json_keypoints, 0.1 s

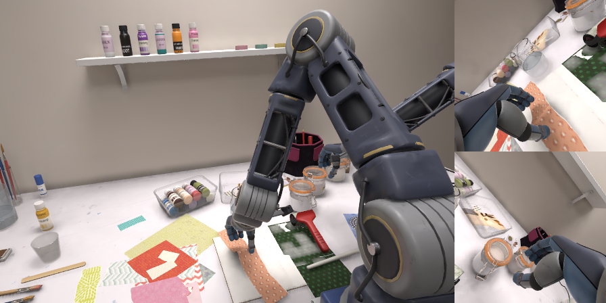R 651 -24 908, 26 5 -96, 97 0 26, 35, tips 12 15 105, 18 63 105, 3 63 105, -10 64 102. L 540 271 793, -2 -8 -100, -97 -23 3, 50, tips 12 -8 105, 18 -70 106, 3 -71 105, -10 -71 102. Camera -9 422 1286, 91 -19 -38, -22 -97 -5
{"right": {"points": [619.5, -29.6, 1023.8, 623.9, -23.6, 900.9, 677.1, -23.8, 915.2], "thumb": [12.4, 15.5, 104.7], "index": [17.5, 63.4, 105.5], "middle": [3.2, 63.1, 105.0], "ring": [-10.5, 64.0, 102.4]}, "left": {"points": [542.1, 280.3, 913.1, 506.1, 263.0, 794.7, 574.0, 278.7, 792.2], "thumb": [12.3, -8.3, 104.5], "index": [18.0, -70.4, 105.5], "middle": [3.5, -70.9, 105.0], "ring": [-10.5, -71.1, 102.2]}}

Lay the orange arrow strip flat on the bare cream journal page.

{"right": {"points": [619.5, -29.7, 1024.0, 623.9, -23.6, 901.1, 677.2, -23.8, 915.3], "thumb": [12.1, 14.9, 104.4], "index": [17.5, 63.5, 105.5], "middle": [3.2, 63.6, 105.0], "ring": [-10.5, 63.9, 102.3]}, "left": {"points": [542.0, 280.4, 928.8, 505.9, 263.0, 810.5, 573.6, 278.7, 808.0], "thumb": [12.4, -8.3, 104.6], "middle": [3.5, -71.0, 105.0], "ring": [-10.7, -70.7, 101.8]}}
